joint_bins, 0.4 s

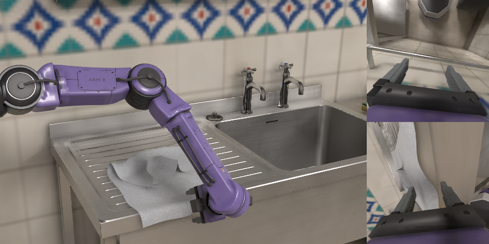R joints 154 90 -108 74 -131 127 -118, 9 -658 1, 85 -1 -53, -53 0 -85, 64. L joints 137 -7 41 56 11 -104 70, 553 -6 351, 0 0 -100, 0 100 0, 94. Torso joints 839. Camera -1068 -110 683, 85 -40 -34, -43 -90 0

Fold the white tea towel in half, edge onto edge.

126 124 129 132 124 132 125 83 128 128 128 128 128 128 128 255 128
